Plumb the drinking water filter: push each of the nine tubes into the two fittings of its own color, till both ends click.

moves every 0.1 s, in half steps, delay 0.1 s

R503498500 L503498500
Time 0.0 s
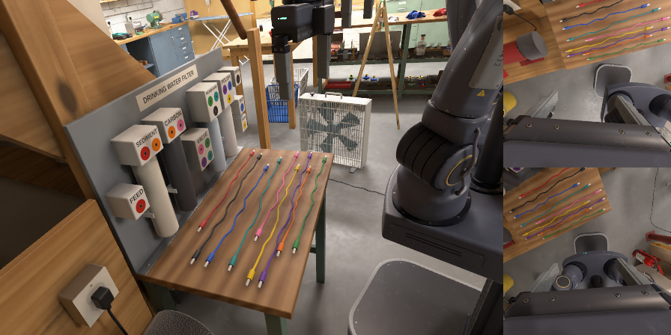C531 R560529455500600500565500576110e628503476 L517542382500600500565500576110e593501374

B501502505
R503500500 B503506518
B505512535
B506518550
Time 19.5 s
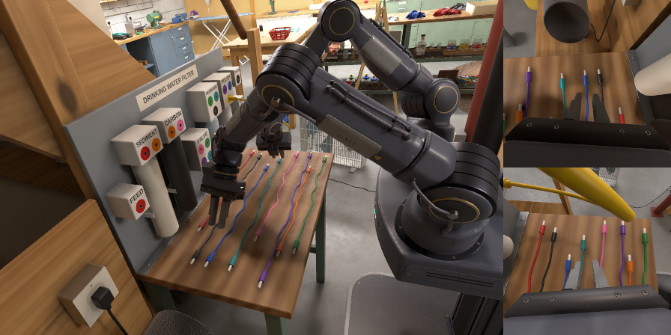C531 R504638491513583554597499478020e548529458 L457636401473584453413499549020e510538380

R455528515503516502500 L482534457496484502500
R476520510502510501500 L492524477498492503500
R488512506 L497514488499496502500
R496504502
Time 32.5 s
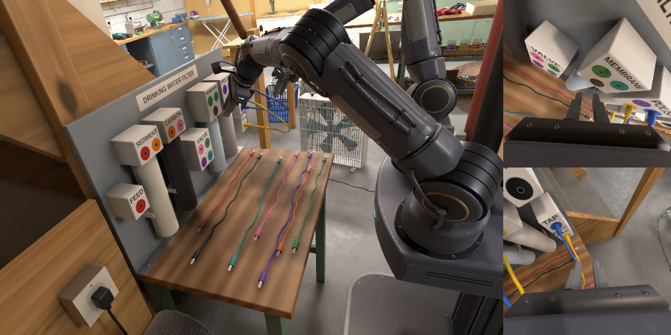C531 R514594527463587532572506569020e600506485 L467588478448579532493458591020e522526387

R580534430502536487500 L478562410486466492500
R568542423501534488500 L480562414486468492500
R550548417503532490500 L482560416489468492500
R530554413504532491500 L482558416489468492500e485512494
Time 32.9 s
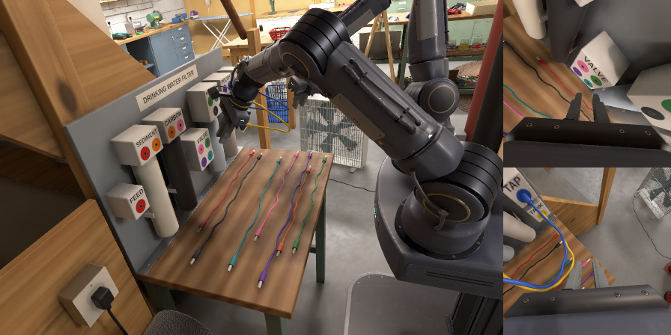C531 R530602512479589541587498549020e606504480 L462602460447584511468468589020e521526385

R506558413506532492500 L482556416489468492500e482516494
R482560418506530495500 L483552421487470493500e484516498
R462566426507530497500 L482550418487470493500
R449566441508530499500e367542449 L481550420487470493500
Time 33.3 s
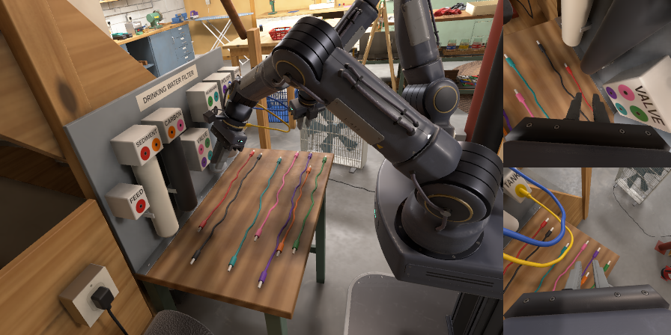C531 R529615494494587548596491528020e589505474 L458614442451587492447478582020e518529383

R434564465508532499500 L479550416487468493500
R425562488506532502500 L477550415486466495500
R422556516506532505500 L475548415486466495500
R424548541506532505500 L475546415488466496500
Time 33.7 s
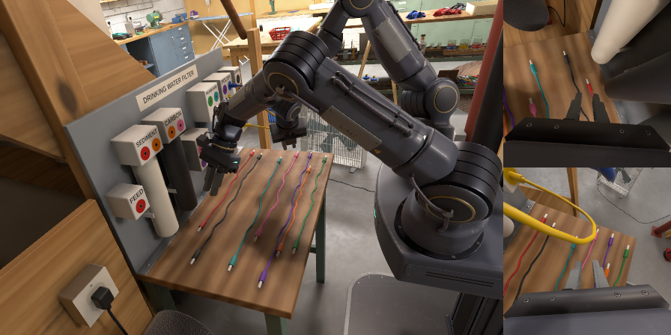C531 R514629489506584553599490504020e562516464 L452625424460587473427488568020e514533384

R428540559505530506500 L475546418488466496500
R430536573506528509500 L477546422487468498500e468548499
R437532578506526509500 L478542428487470498500
R444530578504524508500 L479540433488474496500
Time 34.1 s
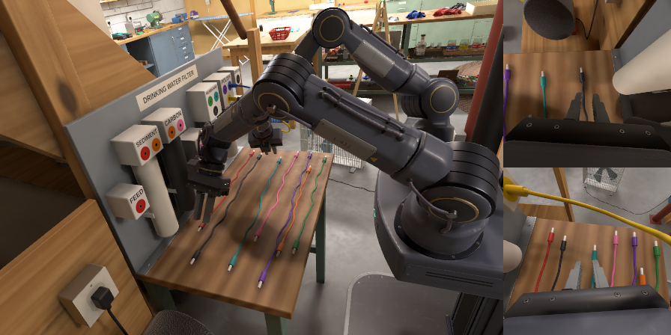C531 R499638502515582555598495481020e546531465 L447635407471585456413495549020e508541384

R457524567503520507500 L484534447491478499500
R466520557504516505500 L489530457493482500500
R478516538502510504500 L493524473496490499500
R488514521 L496518485498494499500
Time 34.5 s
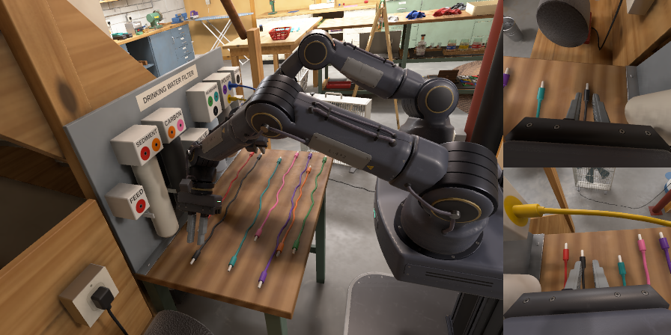C531 R489643515520582554594499467020e538545471 L443643396480582447406499535020e504550384

R496506509500502503500 L500508493
hold
hold
R501498498
hold
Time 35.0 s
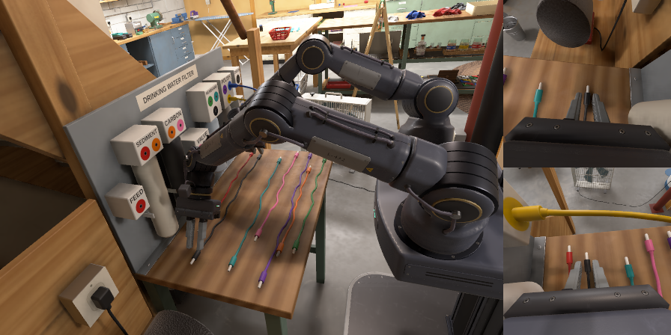C531 R488645517520582554594500465020e537548472 L443645395481582446406500533020e503552384

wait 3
L502498501
R502500501
hold
L502500501
hold
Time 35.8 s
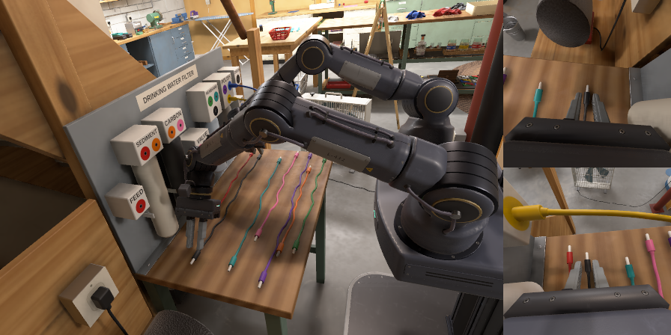C531 R488645518520582554594500465020e537548472 L443645395481582446406500533020e503552384

hold
R501502498 L503504500
R501512498 L503512500499502502500
R503520500 L503520500
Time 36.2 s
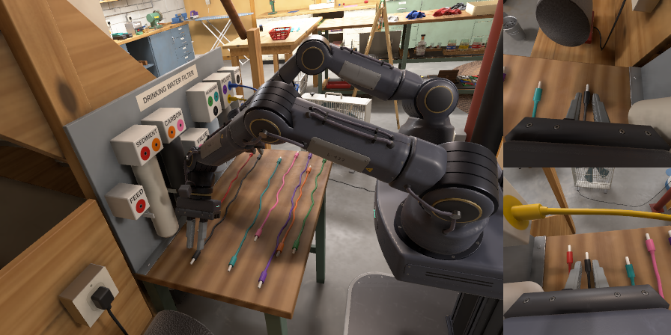C531 R488646517520582554594500465020e537549472 L443646396481582446406500533020e503553384

R503524500 L502524501
R503520500 L500522500
R501516498 L501516498
R500508500 L501506498
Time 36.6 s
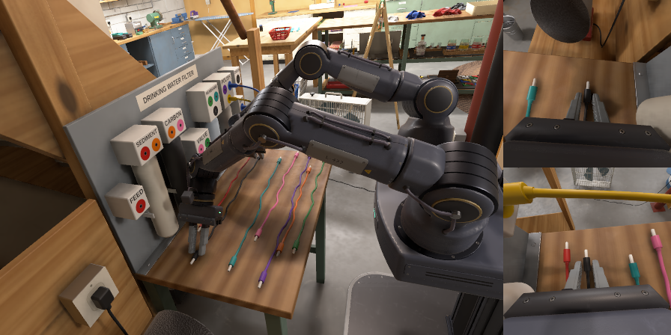C531 R488651517520582554594500465020e535552472 L443651396480582446406500534020e502556385

hold
hold
R503500500500500500480 L503500500500500500480
hold
hold
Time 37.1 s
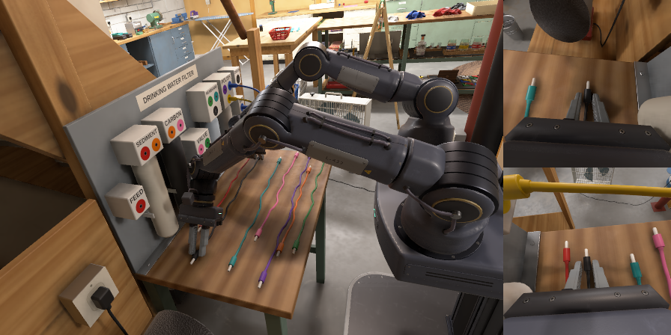C531 R488651517520582554594500465020e535553472 L443651396480582446406500534020e502556386

R500500500500500500500
hold
hold
hold
R504490498 L501488498500502500500
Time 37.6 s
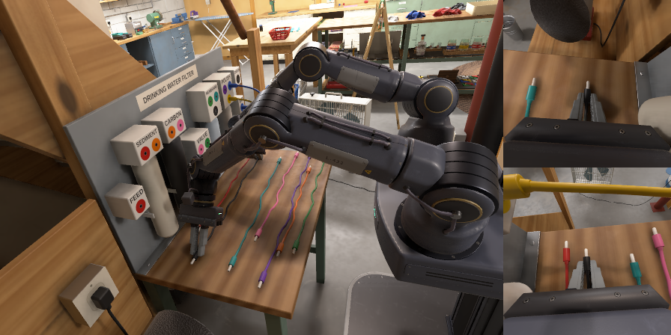C531 R488651517520582554594500465012e535553472 L443651396480582446406500534012e502556386

R506474495 L504470495
R520460480501498498500 L510444483499504502500
R538460458500496497500e522450486 L519426467499508502500e520432462
R552466441499494494500 L527416453498512503500e529418449
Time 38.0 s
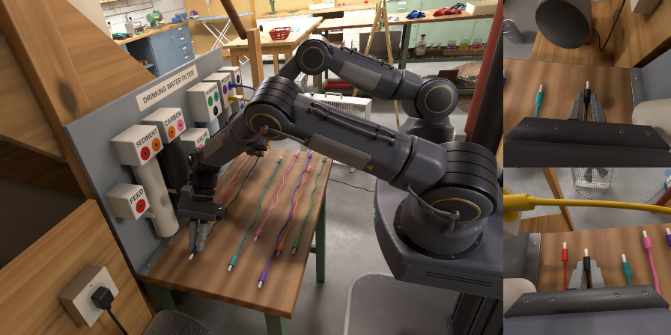C531 R491646514520582554594499466012e537548471 L444643393478581446407499537012e503551384

R563470430499492494500 L531410446498514503500e540412445
R573472427497490493500 L538408451496518502500e549412446
R580472430496488492500 L544410460496520502500e555418448
R586472439496484492500 L550414482498524503500e561426453
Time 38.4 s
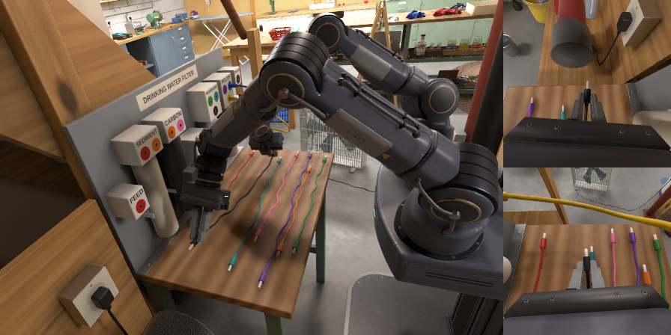C531 R504640500520582554596495473012e544535465 L451624383470580448412498548012e512532372

R588472450495480494500 L554424507499526502500
R588470467492476494500 L557438541500530500500
R583468488489474495500 L557456571503530500500
R574468506488472496500 L555470591504532498500
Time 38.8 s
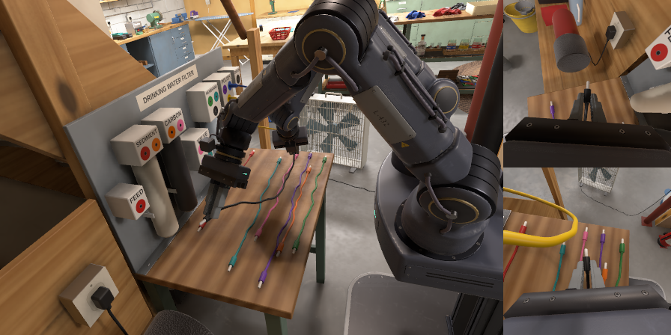C531 R523634490514583553599490489012e556521461 L462610387459579456424497565012e525517364

R562468520488472496500 L552478599505530496500
R551464532490472497500 L547482603507530497500
R541460539491472499500 L542486606507530497500
R528452550493470500500 L539484610507532497500e500504527
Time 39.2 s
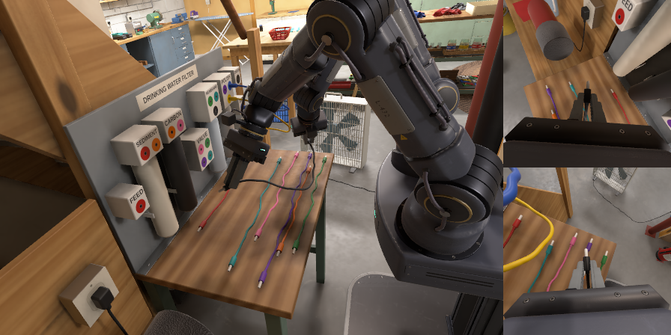C531 R535626495505587548599488512012e573510469 L473605409451582469441495581012e530514367

R516446563493468503500 L535480606507534497500
R499438573495466504500 L526474597507536497500
R483430579496464505500 L521468591506536499500
R466426574498466506500 L511466577506534499500
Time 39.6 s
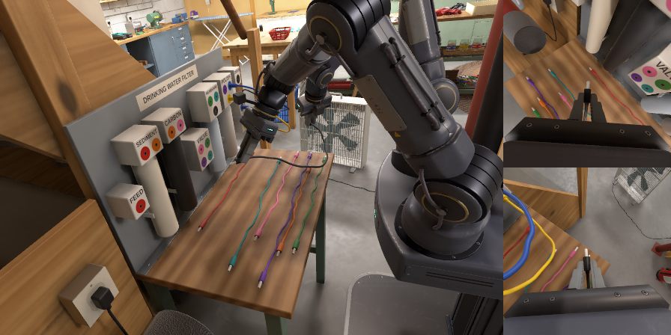C531 R537614509492590543593491536012e594505478 L479600431447583486463493593012e531514373

R456424572499466509500 L507464569506536499500
R447428563499464512500 L502464563506534502500
R439428554499462512500 L497466562506532502500
R432432543498462513500 L496470564506532502500
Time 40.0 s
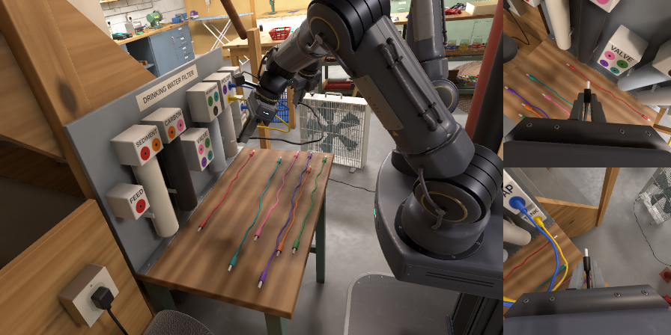C531 R527599524475589538581498559012e605505482 L481593446445583503488489599012e532514374

R430436529499464514500 L493472564505532504500
R432442515498464516500 L495476565505530504500
R430444504497462515500 L494480570504530501500e477520518
R431450497495464514500 L491486570504530501500e472526522
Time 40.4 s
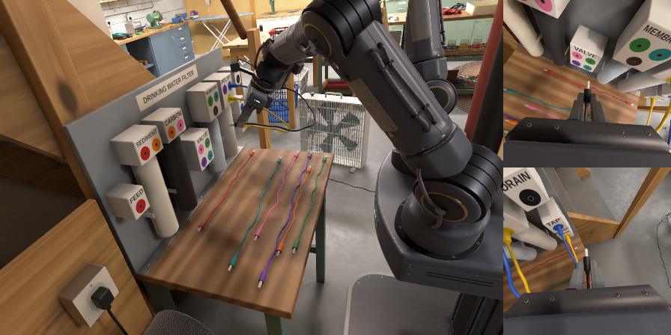C531 R512586530457586527562507578012e605506485 L479588461446582518511486598012e530516377

R427454489495464514500 L484488570505528504500
R429462489495468514500 L479490566505524504500
R434468489496474512500 L477492560504520501500
R446480493499482509500 L474496543504512501500
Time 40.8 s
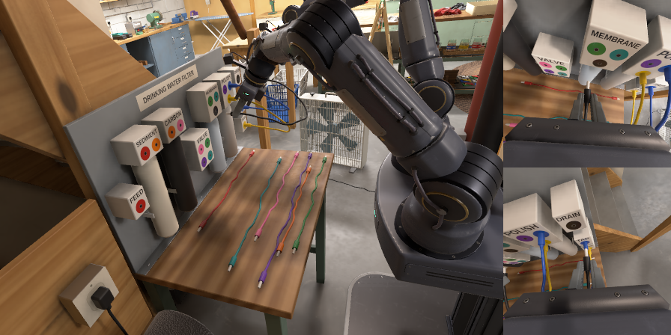C531 R497577529444582511541515590012e599508489 L475585476450581530530484594012e525522382

R462490498499490504500 L476498522502506501500
R480494500 L486496509
hold
L501498498502500501500
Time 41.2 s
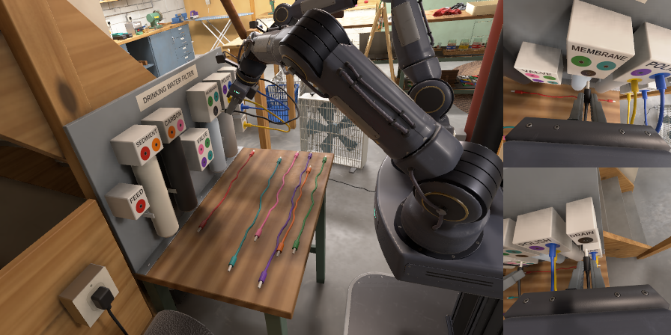C531 R489575529442581507534517592012e594511492 L471585481451581533534483592012e522527387

hold
hold
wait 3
R501498496 L501498496
L501496496
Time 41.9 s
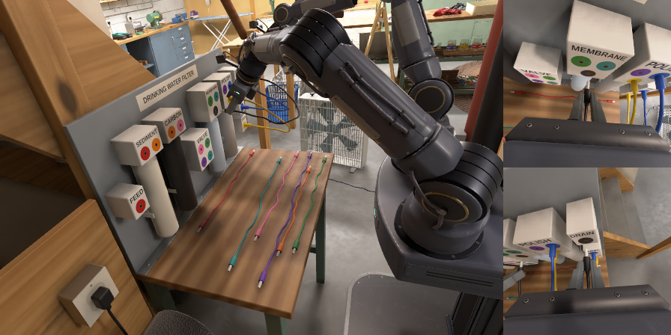C531 R489575529441581507534517592012e593511492 L471585481451580534534483592012e522527387

hold
hold
L500498497
R494498501 L493498500
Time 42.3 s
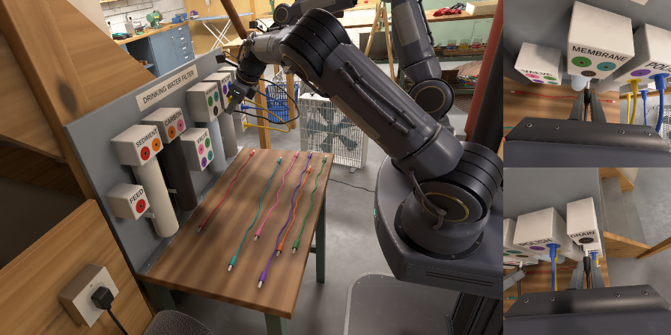C531 R489575529441581507534517592012e593511492 L471585481451580534534483592012e522526387

R487498505 L486500499498502499500
R484500506 L484500501
R486500502 L486500502
R490498500 L488496503
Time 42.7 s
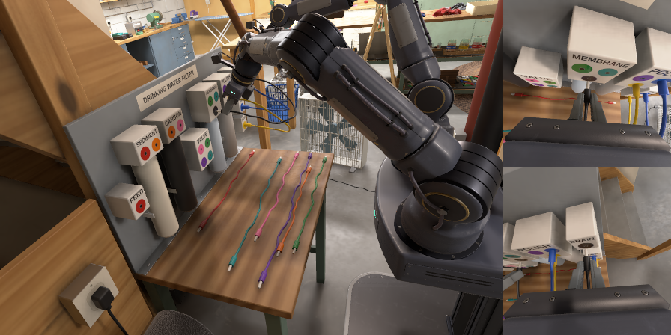C531 R486575530442581507534517592012e591512493 L468585482452581533535483592012e521528388

R489496502 L489496502
R486496502500500503500 L486498502502500501500
R483498503 L480498503
R479496505502500504500 L474498501502498504500
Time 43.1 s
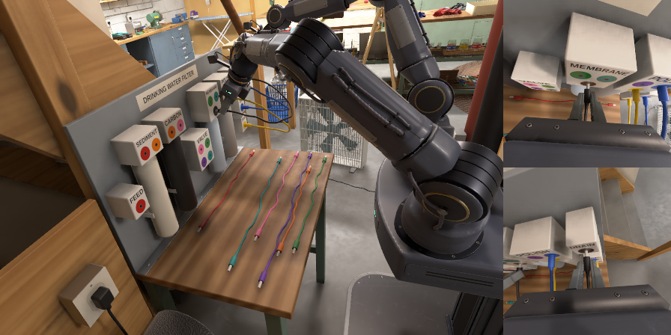C531 R484576531441581507534517592012e588513494 L465585483452581534535483592012e520530389

R473494507503500507500 L468498504
R470494508 L463498503503498507500
R470494508503502507500 L458498504
R467494508503502510500 L459500505504496508500
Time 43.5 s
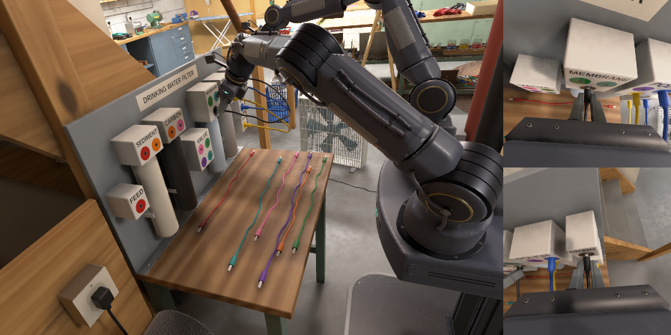C531 R482575532441581506534517592012e585515495 L463585484452581534535483592012e519532391

R466496510 L462500502
hold
R470494508 L463498503
R479494505503502507500 L474498501504498505500
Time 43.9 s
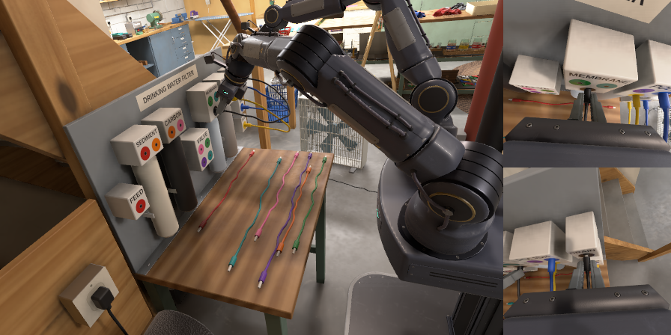C531 R482575532441581506534518592012e584516495 L463585484452581533535483592012e518533392

R489496502502502504500 L487498498502500504500
R494496498500500503500 L495498496500500503500
R498496496502500501500 L499498494
R498496496 L501496496e496502495
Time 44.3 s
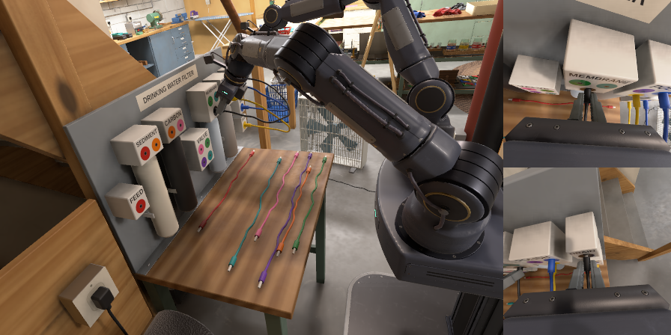C531 R482575532442581506534517592012e585515495 L463585484452581534535483592012e519532391

L499496494500500500500e495504496
hold
hold
hold
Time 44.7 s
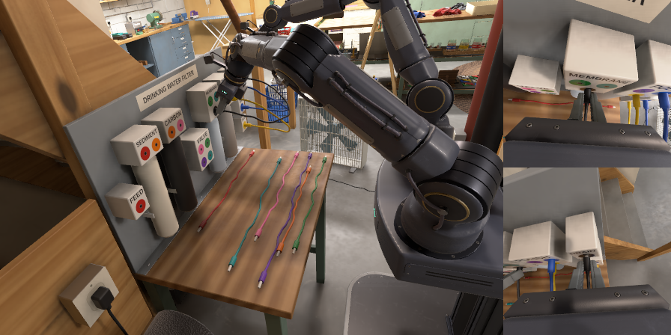C531 R482575532442581507534517592012e586515495 L463585484452581534535483592012e518532390

R502498497500500500500 B500500500
hold
hold
hold
R502498497500500500510 L501496496502500501510
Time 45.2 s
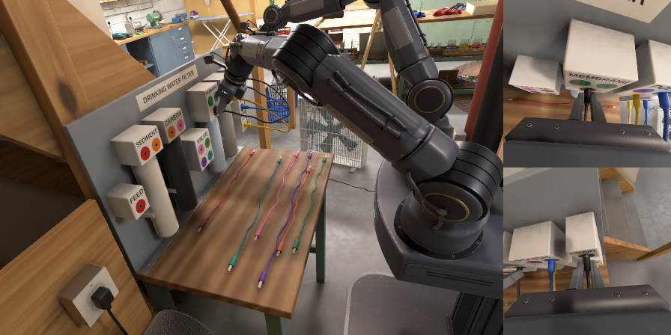C531 R482575532442581507534517592012e586514494 L463585484452581534535483592012e518532390

R502498497500500500506 L501496496502500501506
hold
hold
hold
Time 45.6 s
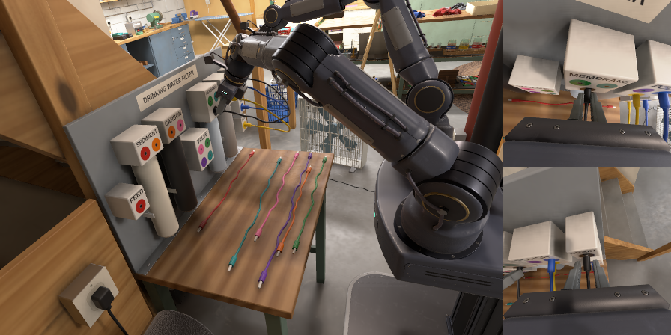C531 R482576532442581507534517592022e586514494 L463585484452581534535482592017e518532390

L502500497
R509498494 L511500495
R528496485500500503500 L532498486
R537498482 L543498482
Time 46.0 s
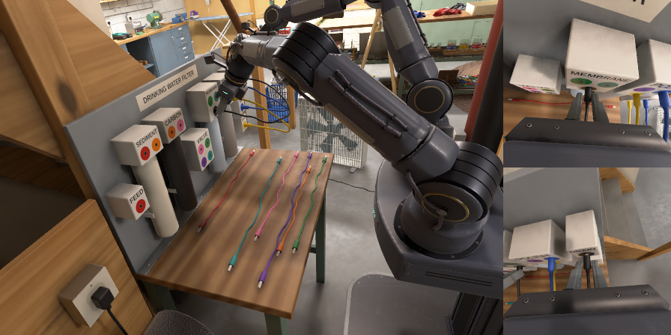C531 R483576531442581507534517592018e586514494 L464585483452581534535482592018e519531390

R527502487 L529502487
R506506495 L508508496
L500506500
R500500497
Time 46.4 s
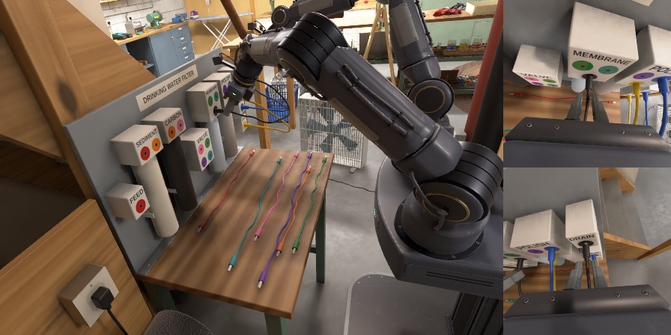C531 R487576530441580507534517592018e591512493 L469586481452581534535482592018e520528387

hold
hold
R502498497500500500493 L502498497500500500493
hold
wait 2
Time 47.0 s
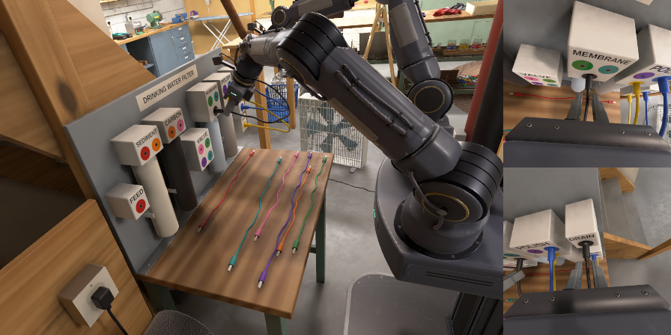C531 R487577530441580507534517592018e591512493 L469586481452581534535482592018e520528387

hold
hold
R498498499 L498498499
R493498500 L493500500
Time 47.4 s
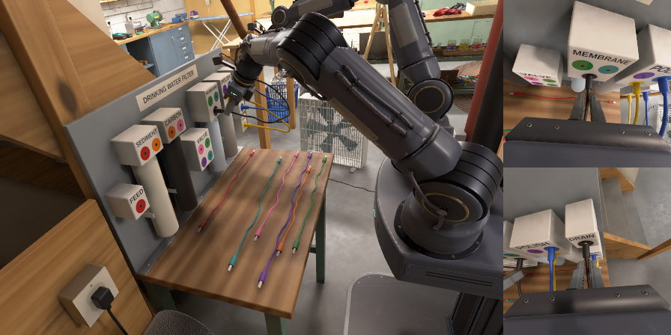C531 R487577530441580507534517592011e591512493 L469586481452581534535482592011e520528387

R487498501502500501500 L486500502500498503500
R483496503502500504500 L480498500
R481494506503500507500 L478498499502498504500
R475494507 L470500501502498504500
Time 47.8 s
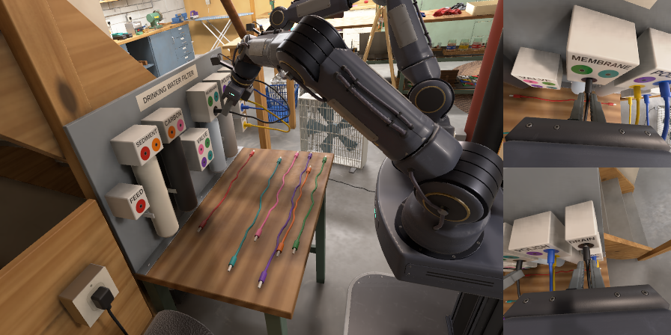C531 R486577530441580507534517592011e590513494 L467586482451580534535483592011e520529388

R470494508503502507500 L464500499501496506500
R469494505 L462500498
L464502496
R471496506 L464504499504496505500
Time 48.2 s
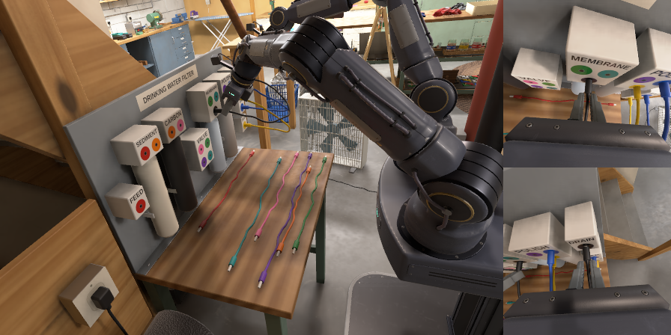C531 R486577530441580507535518592011e589513494 L467586482451580534535483592011e520530389

R473498507 L464504502504496505500
R473496510 L466502503
R473492510 L465500504
R473490507 L464498502
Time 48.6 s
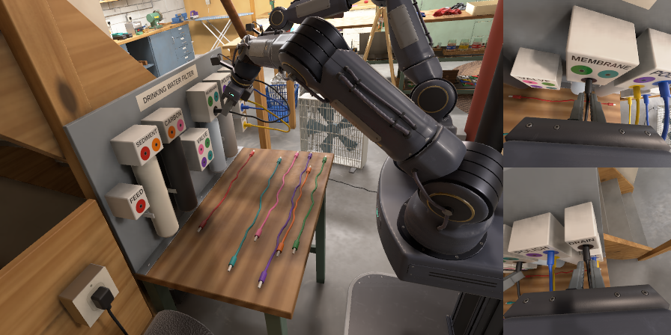C531 R485577530441580507535518592011e588514494 L467586482451580534535483592011e519530389

L464496499
R472492505 L462498498
R475494504 L467500498
R483494503504498505500 L477500498502496504500
R490496500502498504500 L484498498500498503500
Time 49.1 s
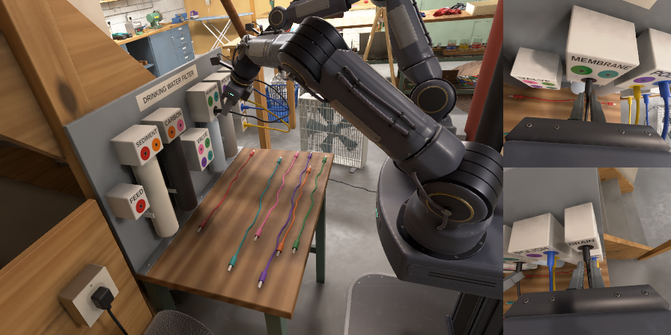C531 R485577530441580507535518592011e588514494 L467586482451580534536483592011e519530389

R494496498500498503500 L492498497502498501500
R497496498 L495498496502498501500
hold
R495496496502500501500
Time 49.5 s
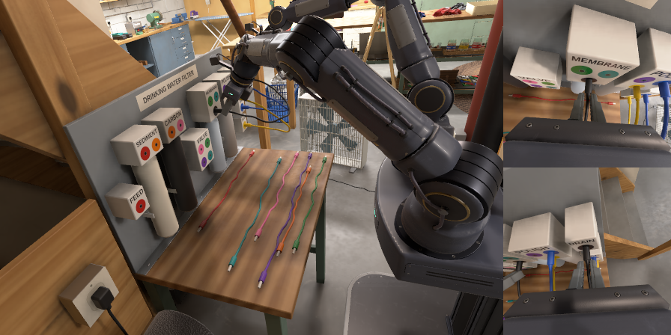C531 R485577530441581506534518592011e589513494 L467586482452581534535482592011e520529388

hold
hold
R502498497500500500500 L501498498500500500500
R502498497
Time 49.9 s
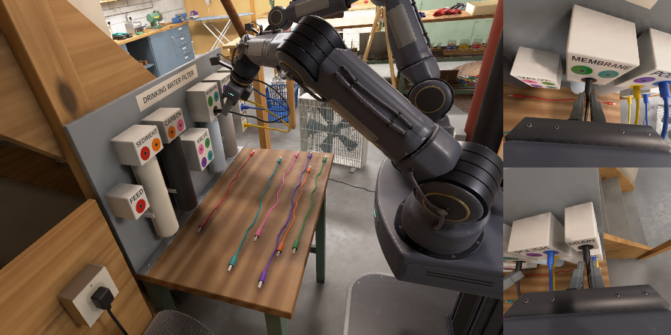C531 R485577530442581507535517592011e589513494 L467586482452581534535482592011e520529388

hold
hold
hold
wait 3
R502498497500500500524 L502498497500500500524
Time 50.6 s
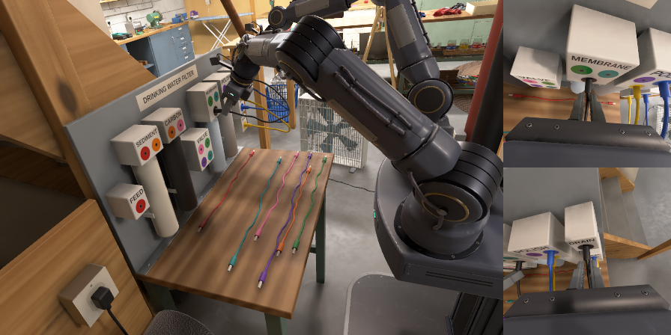C531 R485577530442581507535517592011e589513494 L467586482452581534535482592011e520529388

hold
hold
hold
hold
hold
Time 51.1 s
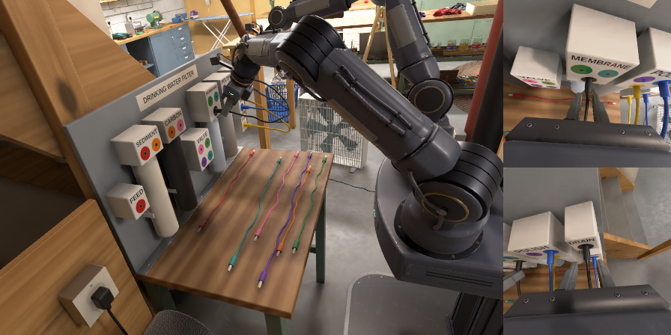C531 R485577530442581507535517592035e589513494 L467586482452581534535482592027e520529388

R501496498 L502496497
R507482497500500503500 L506484492500500503500
R516464494 L509468484500498503500
R528454478503502500500 L514460471500498500500
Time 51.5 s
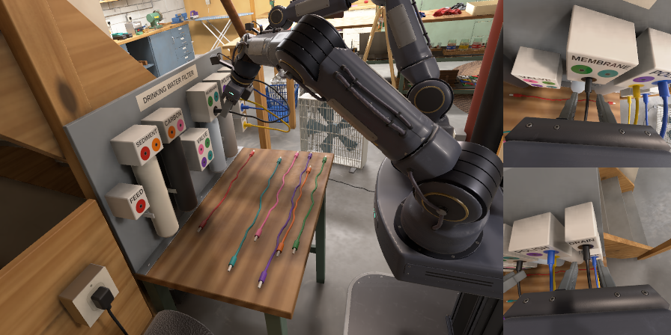C531 R486576530441581507535518592035e590512493 L468585482452581534535483592035e521528388

R535454458502506497500 L516464460500496497500
R536464432502512494500 L507482449502492494500
R535480410504518491500 L499504443502490494500
R533498396504520491500 L491522437500488493500
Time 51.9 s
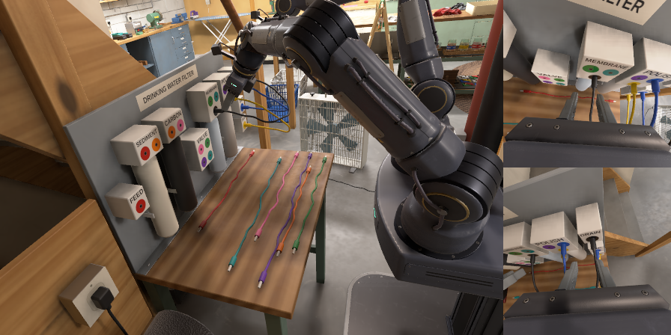C531 R492567522443582510539516591035e598508488 L470579474452581533532482593035e523523381

R535508397503518490500 L489528443501490491500
R537520401501518488500 L485534450501490491500
R538530399500518490500 L481536452501488491500
R539540405500516493500 L480540456500488493500
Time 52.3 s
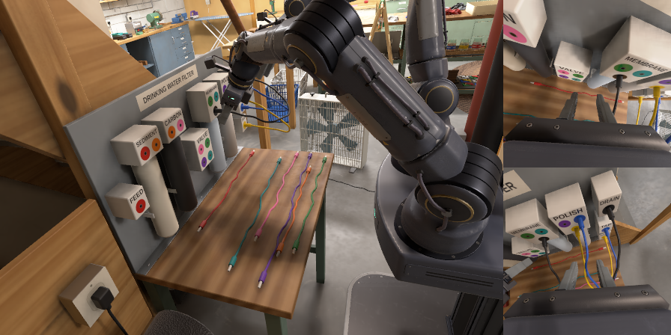C531 R500569500452585520552510585035e605504481 L467585462454584529523479595035e522521373

R538548409500514493500 L479544458500490493500e480514483
R532564415500516493500 L479550458500488493500
R524576426500516493500 L480554456500488490500
R512586442504516495500 L483560456499488492500
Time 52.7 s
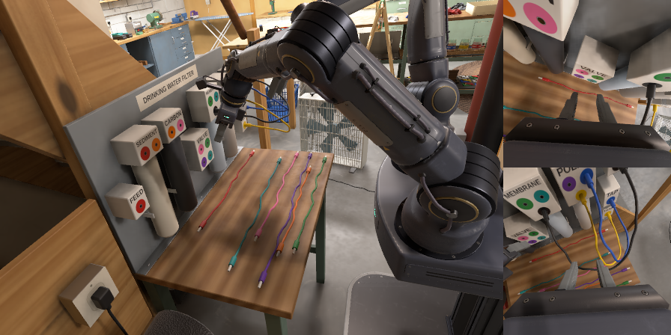C531 R507580481459587526562506578035e604503478 L462595453457586526513478597035e519523369

R500594456504516498500 L488562452499486494500
R487602471506518499500 L495564449499486494500
R476600485509518501500 L499562450497488493500
R464598499510516503500 L501562451496488495500
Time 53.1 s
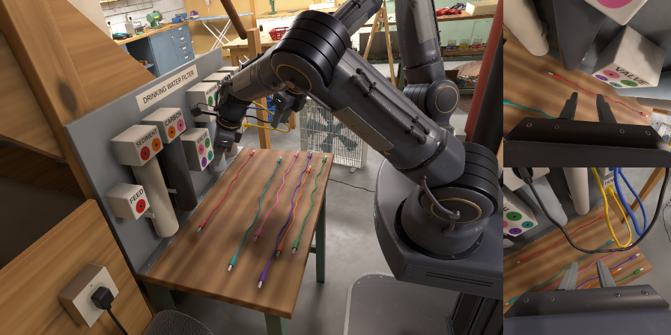C531 R507600471465587534572502570035e589504471 L459608443459589521502478598035e517525367

R459596510509516504500 L501560454495486496500e488512496
R456592517509516504500 L502558457495486496500
R450590525509516504500 L500558458494486498500
R445586535509514504500 L498556464493484500500
